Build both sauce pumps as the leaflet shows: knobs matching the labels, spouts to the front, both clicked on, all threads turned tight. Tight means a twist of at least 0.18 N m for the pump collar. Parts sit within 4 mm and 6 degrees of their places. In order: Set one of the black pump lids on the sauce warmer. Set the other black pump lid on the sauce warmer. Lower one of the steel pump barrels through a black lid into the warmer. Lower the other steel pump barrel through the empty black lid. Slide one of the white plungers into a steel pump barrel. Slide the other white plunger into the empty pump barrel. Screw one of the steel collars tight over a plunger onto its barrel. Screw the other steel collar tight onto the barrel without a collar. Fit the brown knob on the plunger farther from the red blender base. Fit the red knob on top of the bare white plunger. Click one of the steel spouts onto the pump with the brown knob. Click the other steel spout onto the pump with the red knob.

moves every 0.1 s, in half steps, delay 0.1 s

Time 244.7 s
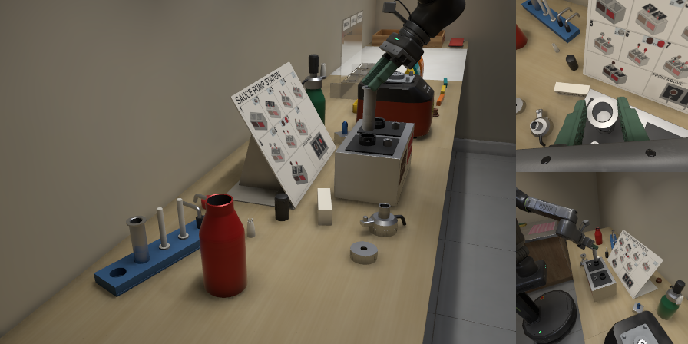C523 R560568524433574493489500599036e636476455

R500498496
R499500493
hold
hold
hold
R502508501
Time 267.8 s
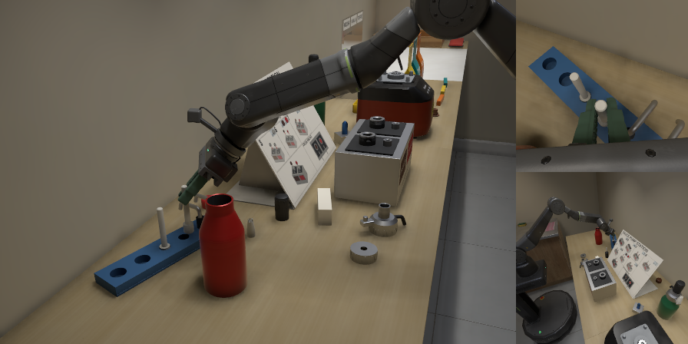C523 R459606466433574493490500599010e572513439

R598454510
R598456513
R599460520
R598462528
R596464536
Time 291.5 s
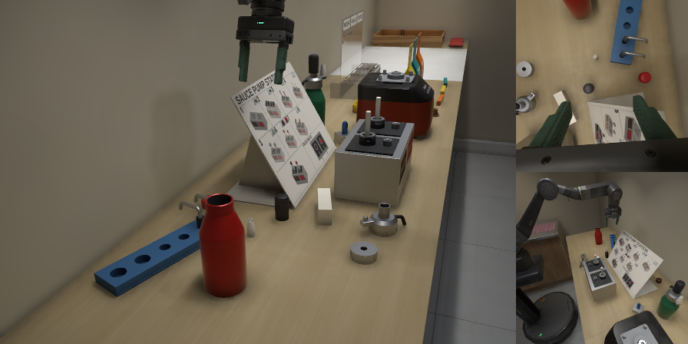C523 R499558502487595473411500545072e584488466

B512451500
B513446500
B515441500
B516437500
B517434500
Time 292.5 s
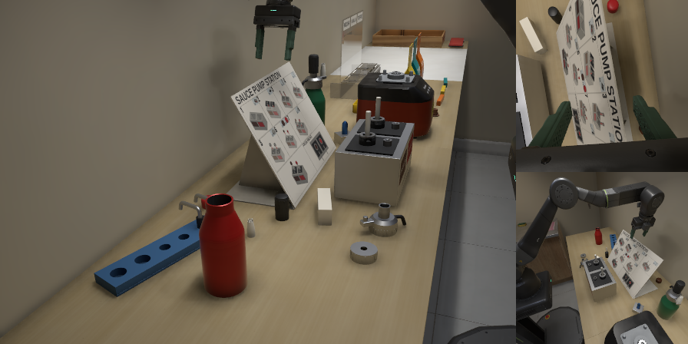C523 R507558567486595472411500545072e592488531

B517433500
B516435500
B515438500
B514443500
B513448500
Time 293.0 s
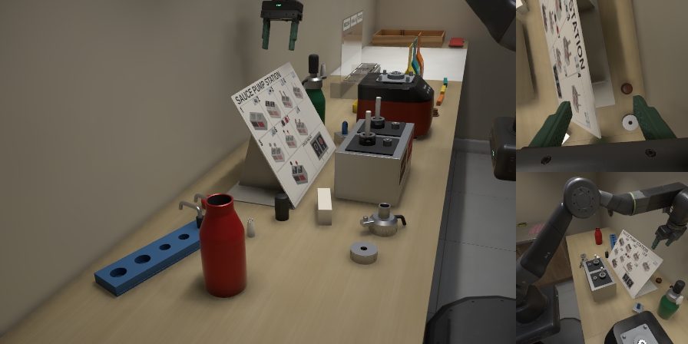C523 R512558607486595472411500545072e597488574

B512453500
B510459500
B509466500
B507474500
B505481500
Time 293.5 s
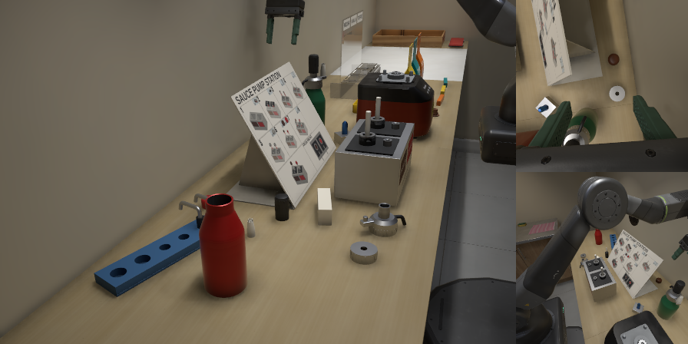C523 R515557630486595472411500545072e600488595

B503488500
hold
hold
hold
hold
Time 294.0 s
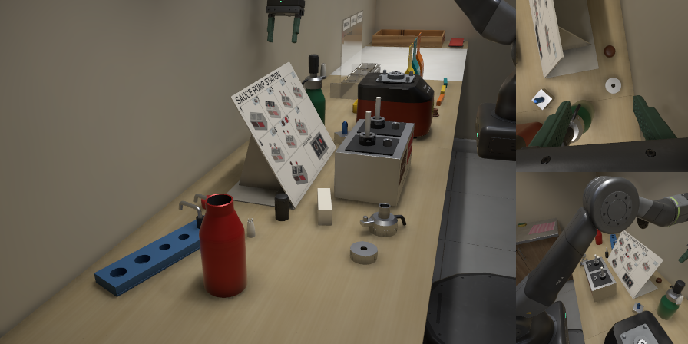C523 R516558634486595472411500545072e600488598

hold
R496514498
R489534499
R482560500
R477578502
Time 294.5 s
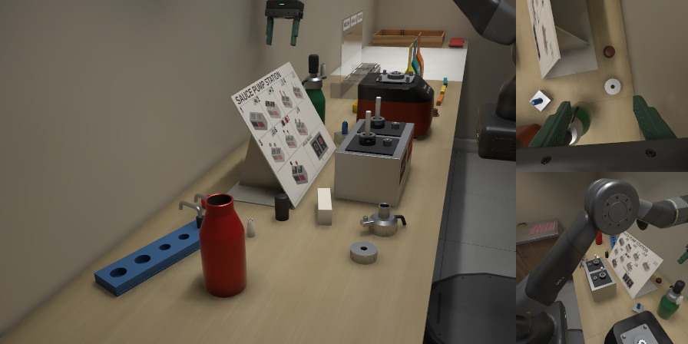C523 R514561634486595472411500545072e599490598

R478588500
R480592499
R487590500
R491586500
R498582499
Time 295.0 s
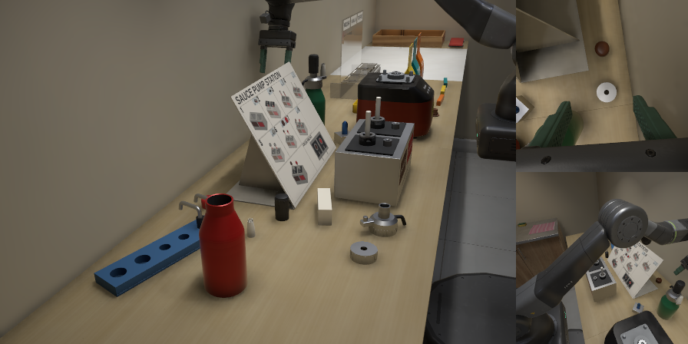C523 R508584635487595472411501545072e591502601

R501580498
R500580500
R500580500
R500578500
R503574499
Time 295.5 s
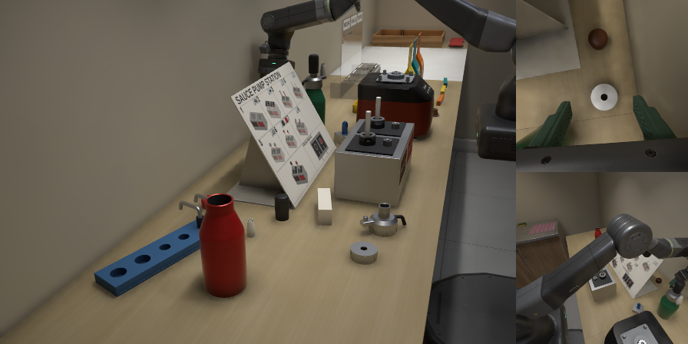C523 R508606635487595472411501545072e586512603

R503560499
R503540499
R500518500
hold
hold
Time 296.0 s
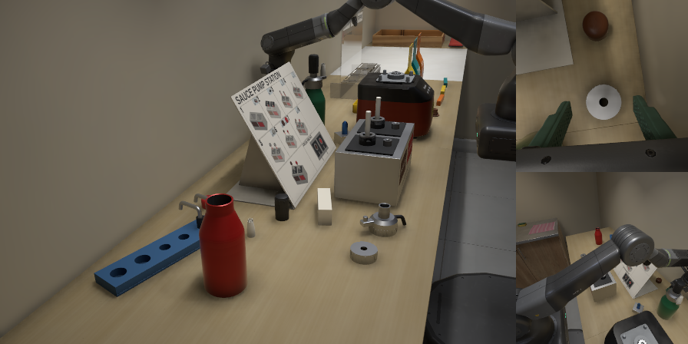C523 R507621635486595472411500545072e583520604

R503498499
R503500499
R502512496
R500526496
R499538493
R499540493501502503500
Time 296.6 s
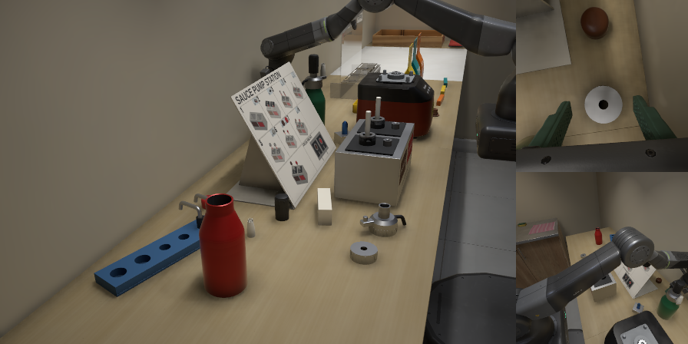C523 R507624634486595472411500545072e582521604

R499534493
R500522496
R499510497
R501504498
hold
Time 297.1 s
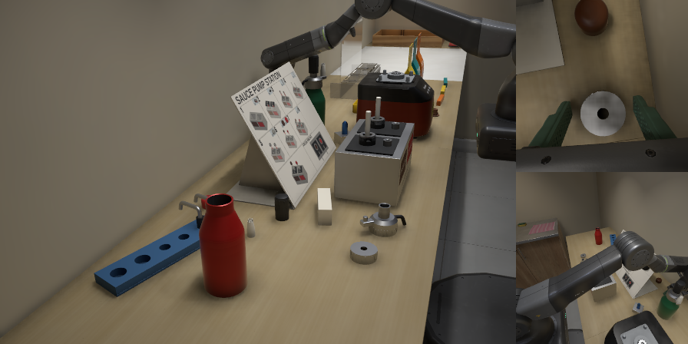C523 R507631633485595473411499546072e581526604

R503498499500500500460
R503498499500500500460
R503498499500500500460
hold
R501498498500500500460
R501498498500500500460
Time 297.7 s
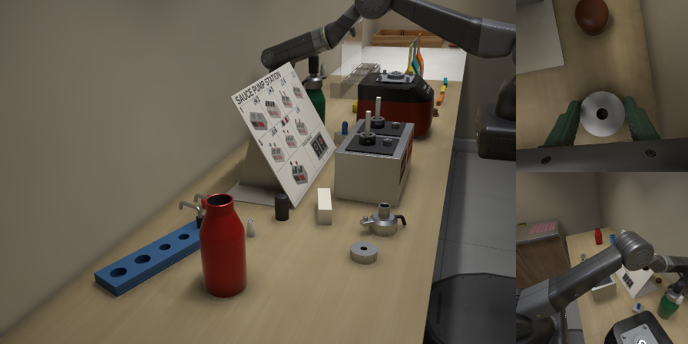C523 R507631633485595473411499546051e581526604

R501498498500500500490
R503498499500500500490
R503498499500500500490
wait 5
R501480498
R501458498
R500432496
R501414494
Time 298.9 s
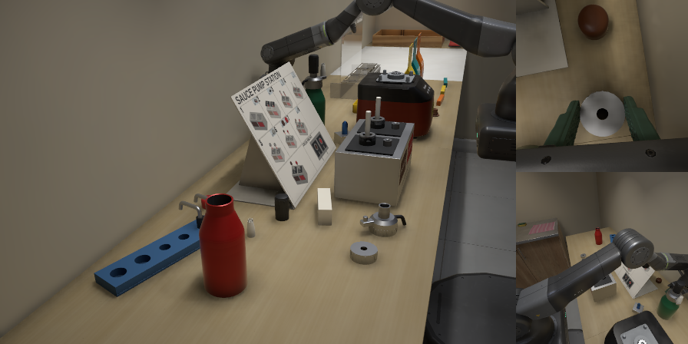C523 R507626633485595473411500546050e582523604

R502398492
R503390490
R501388489
R501390489
R501390489
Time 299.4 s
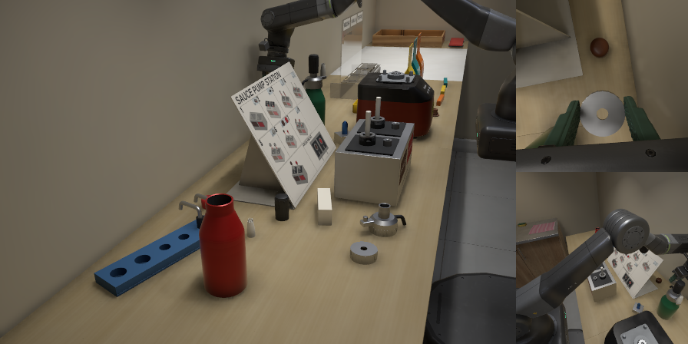C523 R507596631485595473411499546050e588505599

R501390489
R504390488
R507390486
R517394475
R528402461500502500500
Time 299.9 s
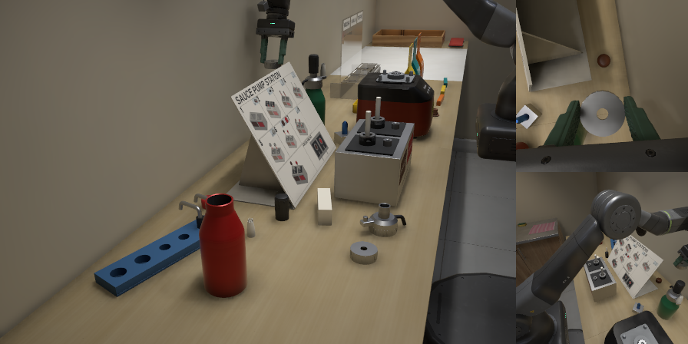C523 R507570628485595473411499546050e593495596

R543420445
R558438433500504500500
R568462426
R573478420498504499500
R574492418498504499500
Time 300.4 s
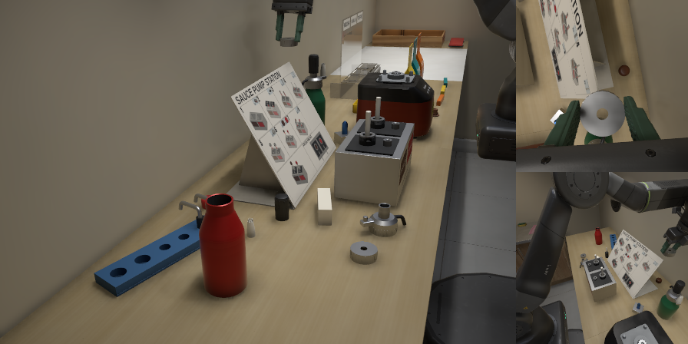C523 R521554611484595473413499549050e608475586

R576496419500504500500
R576498419500506500500
R576498419
R576502419499504497500
R575506421499504497500
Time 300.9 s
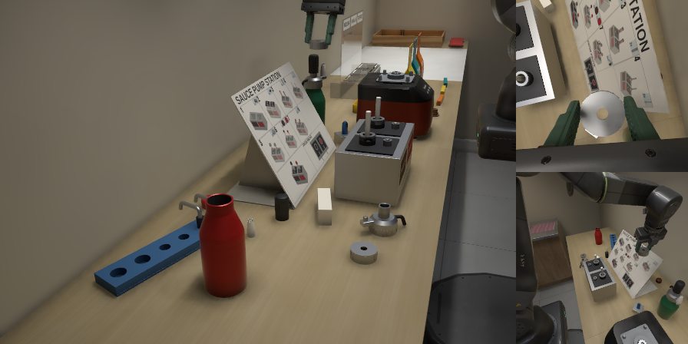C523 R541553590483595474415499552050e628460574

R575512421500504500500
R573518420500504500500
R569530423500504500500
R566542425498504499500
R561552430498504499500
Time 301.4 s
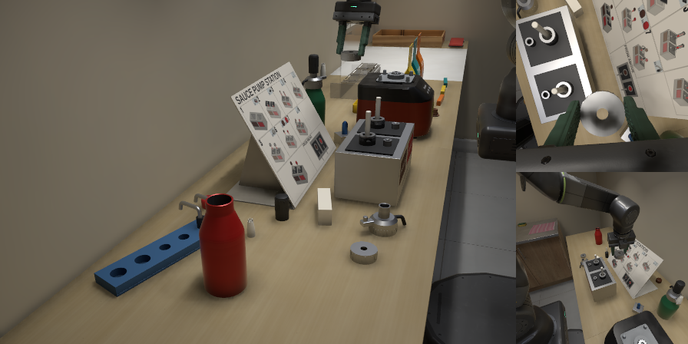C523 R560559569482595475417499556050e645453565

R556560436500504500500
R550564444500504500500
R542560452
R528550469
R514538485
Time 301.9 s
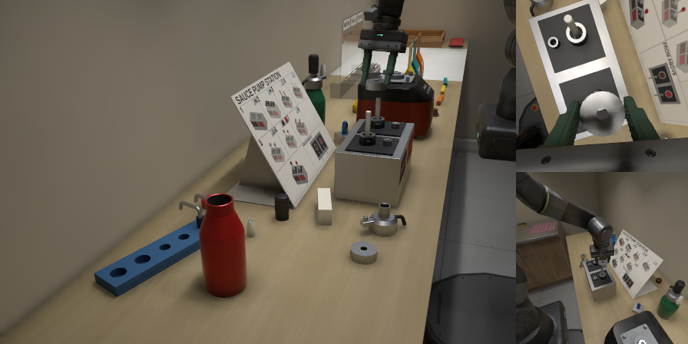C523 R573576553482595475419500559050e647452559

R507520495
hold
hold
hold
hold
hold
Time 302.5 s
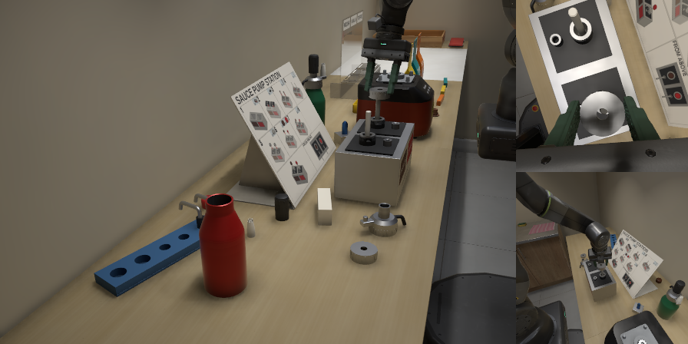C523 R574579552482595475419500558050e645453559

R500500500
R499500502
hold
R502498501
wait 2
R502510501500502500500
R502522501
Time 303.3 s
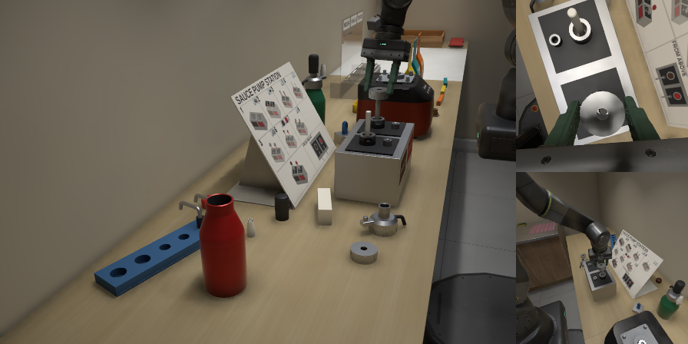C523 R573579552482595475419500559050e645453559

R502526501
R502526501
R501536503
R501546503
R502544501
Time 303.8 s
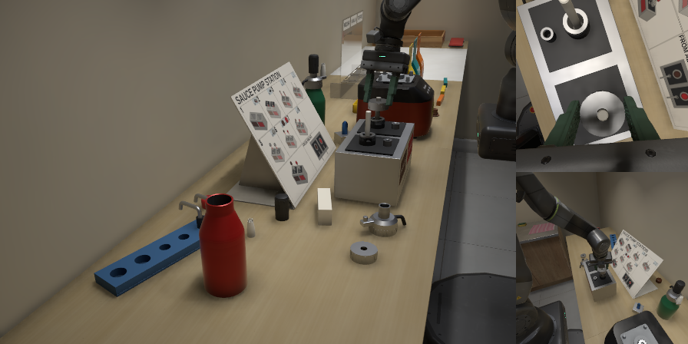C523 R573588552482595475419500559050e638455558

R502536501
R502528501
R502520501500500500518
R502510501
hold
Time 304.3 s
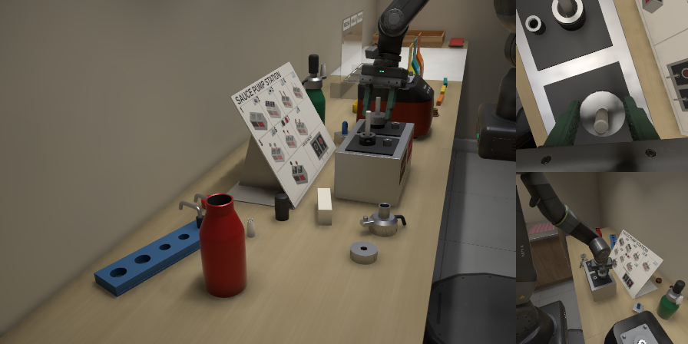C523 R573596552481595475419500559054e629459557

R502502501
hold
hold
R504500502504500496500
R504500502510500494500
R504500502513500491500
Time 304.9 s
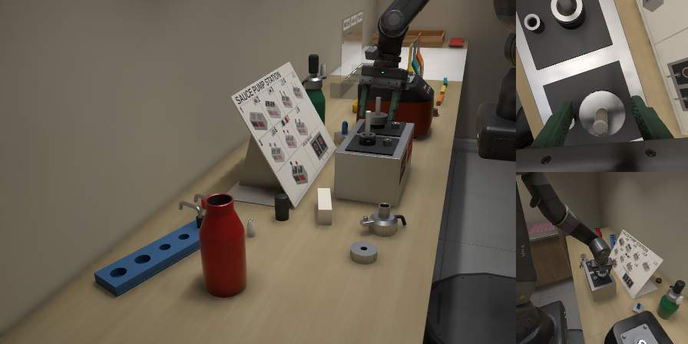C523 R574597553484596477419500559068e629459556

R505500503516500490500
R504500504517500488500
R504500504517500488500
R504500504515500487500
R504500504514500489500
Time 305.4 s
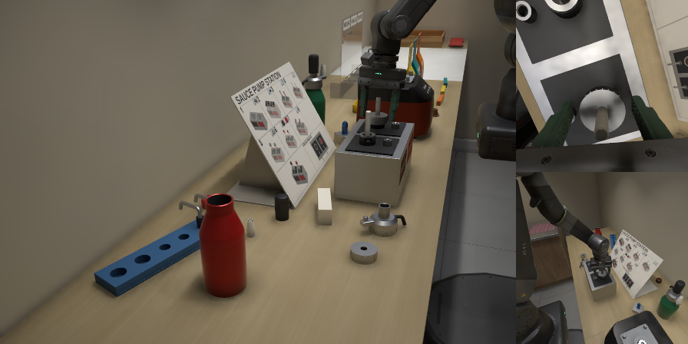C523 R574597553492599490419500559068e628460553

R503498504513500491500
R504498502510500494500
hold
hold
hold
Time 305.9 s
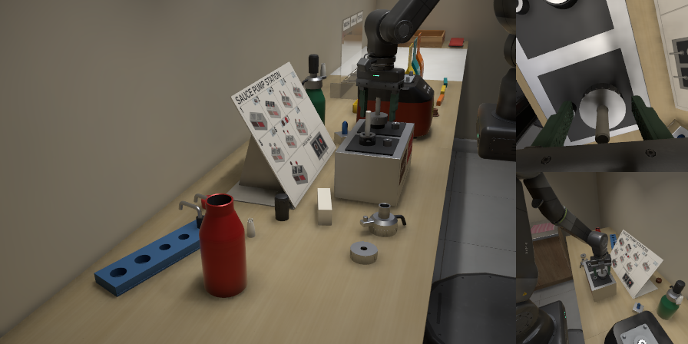C523 R575597554500600500419500559068e626461550

R502500501500500500460
R502500501500500500460
R502500501500500500460
R502500501500500500460
R502500501500500500490
R502498501500500500490
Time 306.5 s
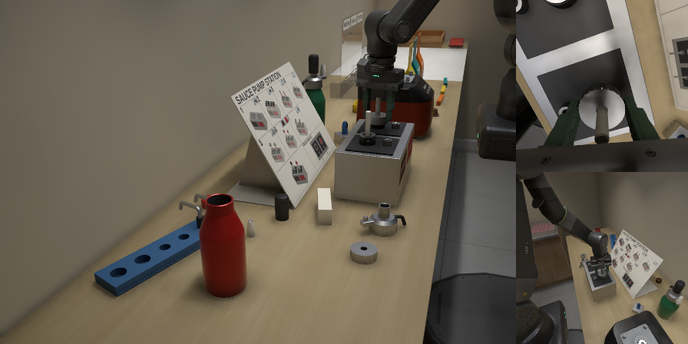C523 R575597554500600500419500559051e626461550

R502498501500500500490
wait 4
R502500501
R502502501500504500500
R502502501500526500500
R502502501500550500500
R502502501500564500500
R502502501500562500513
R502502501500538500500
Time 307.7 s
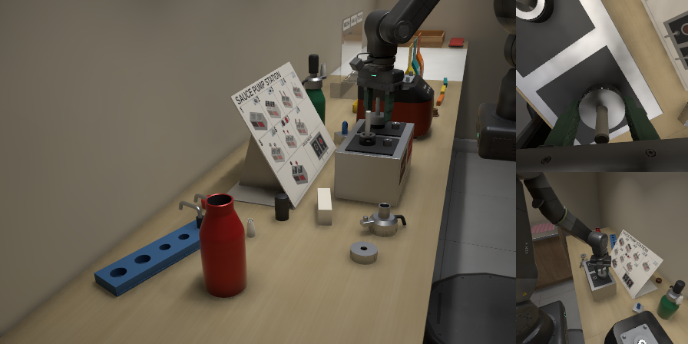C523 R575597554500600500441500580051e626461550

R502500501500514500500
hold
R504500502
hold
hold
hold
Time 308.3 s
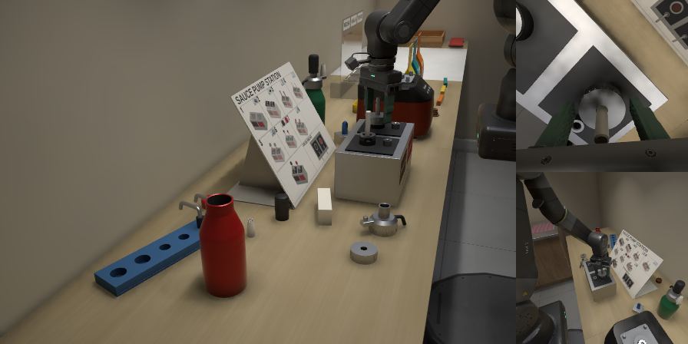C523 R575597554500600500455500589064e626461550

R502498501500454500500
R502498501500408500500
R502498501500388500500
R502498501500388500500
R502500501500386500500
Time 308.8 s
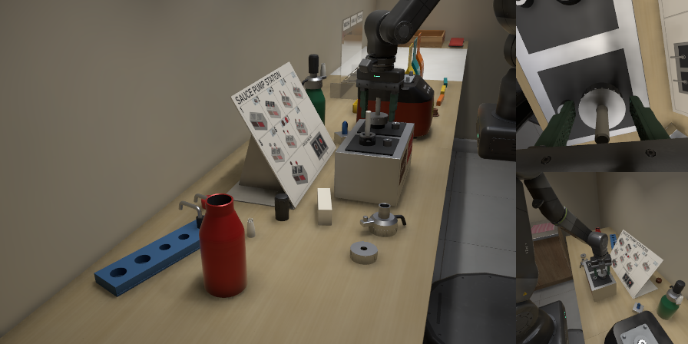C523 R575597554500600500411500545064e626461550

R502500501500386500500
R502500501500386500500
R502498501500388500500
R502498501500388500500
R502498501500386500500
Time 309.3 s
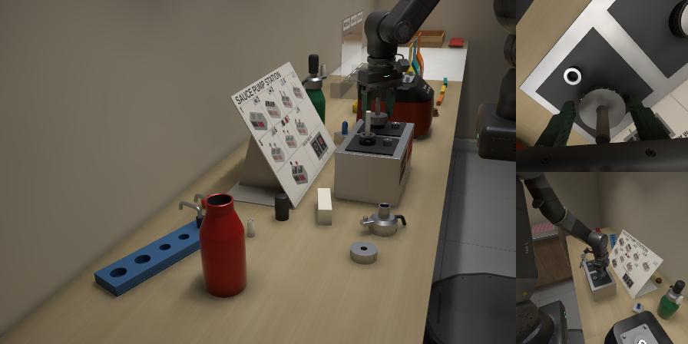C523 R575597554500600500422500437064e626461550

R502498501500386500500
R502498501500386500500
R502498501500388500500
R502500501500388500500
R502500501500386500500
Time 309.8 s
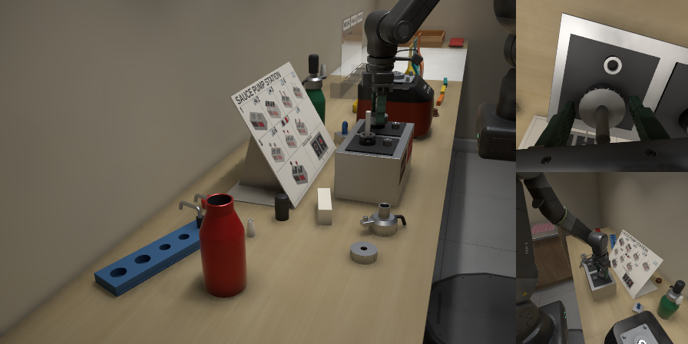C523 R575597554500600500504500400064e626461550

R502500501500386500500
R502498501500386500500
R502498501500388500500
R502498501500388500500
R502498501500386500500
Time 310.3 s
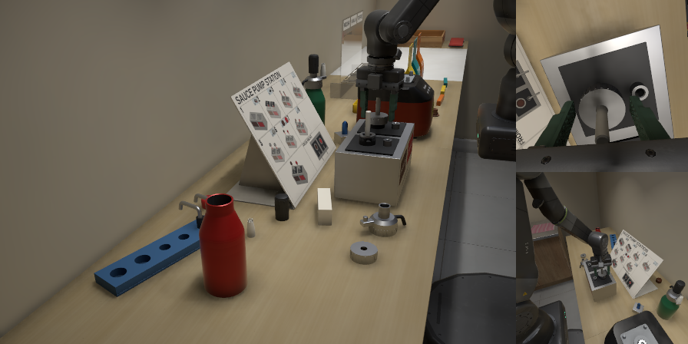C523 R575597554500600500589500453064e626461550

R502498501500386500500
R502500501499386502500
R502500501499386502500
R502498501500388500500
R502498501502388501500
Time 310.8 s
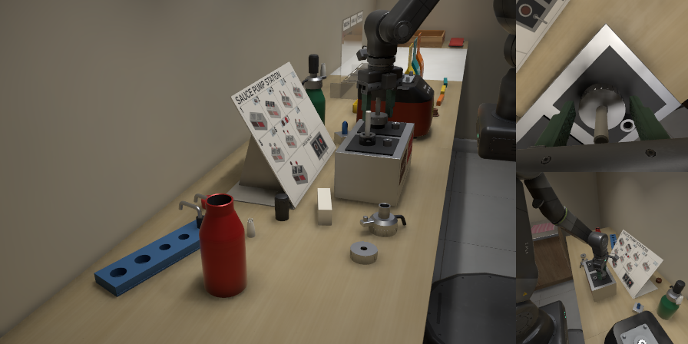C523 R575597554500600500584500554064e626461550

R502498501500386500500
R502498501500386500500
R502500501500394500500
R502500501500434500500
R502498501500476500500
